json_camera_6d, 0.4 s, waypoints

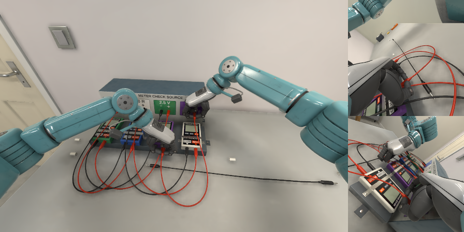R 80 9 541, 0 75 67, -100 -2 1, 0, tips 18 36 106, 19 56 107, 6 45 62. L -37 133 465, -1 82 57, -99 -8 9, 0, tips 19 -36 105, 19 -55 108, 6 -45 62. Base. Head 6 38. Camera 422, 0 -79 -61
{"right": {"position": [0.080, 0.009, 0.541], "rotation": [-0.021, 0.665, -0.747, -1.000, -0.015, 0.015], "gripper": 0.000, "thumb": [0.018, 0.036, 0.106], "index": [0.019, 0.056, 0.107], "middle": [0.006, 0.045, 0.062]}, "left": {"position": [-0.037, 0.133, 0.465], "rotation": [-0.120, 0.562, -0.818, -0.993, -0.075, 0.094], "gripper": 0.000, "thumb": [0.019, -0.036, 0.105], "index": [0.019, -0.055, 0.108], "middle": [0.006, -0.045, 0.062]}, "base": [0.000, 0.000, 0.000], "head": [0.100, 0.659]}

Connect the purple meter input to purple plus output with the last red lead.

{"right": {"position": [0.083, 0.000, 0.553], "rotation": [-0.034, 0.706, -0.708, -0.999, -0.020, 0.029], "gripper": 0.000, "thumb": [0.018, 0.047, 0.101], "index": [0.022, 0.042, 0.097], "middle": [0.006, 0.044, 0.063]}, "left": {"position": [-0.037, 0.125, 0.477], "rotation": [-0.122, 0.562, -0.818, -0.992, -0.077, 0.095], "gripper": 0.000, "thumb": [0.020, -0.050, 0.097], "index": [0.021, -0.042, 0.099], "middle": [0.006, -0.045, 0.062]}, "base": [0.000, 0.000, 0.000], "head": [0.099, 0.659]}
